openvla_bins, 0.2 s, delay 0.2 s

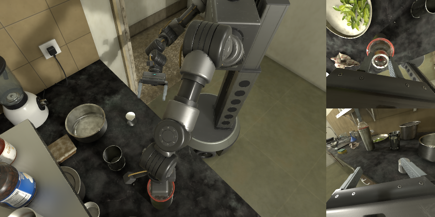R -56 -57 1045, -13 94 -32, -99 -11 8, 110. L -9 243 710, 1 55 84, 0 -84 55, 43. Camera 967, -1 -55 -84

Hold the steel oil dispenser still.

128 128 128 128 128 128 255 126 118 128 128 128 128 77
